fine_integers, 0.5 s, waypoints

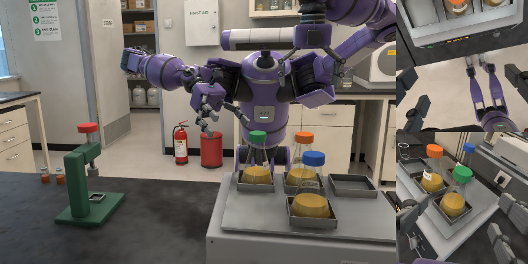R 594 -100 1150, 71 57 -41, 65 -76 7, 104. L 548 116 1249, 0 0 -100, 0 -100 0, 128. Camera 1524 -11 1390, -94 -18 -27, -18 98 -3
59405,-10007,115027,-22269,-8826,-14841,10411,54837,11605,124928,31414,-5,-21,12797

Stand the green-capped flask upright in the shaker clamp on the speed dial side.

59048,-10387,115347,-22478,-8932,-14555,10410,54852,11621,124933,31415,0,-7,12798
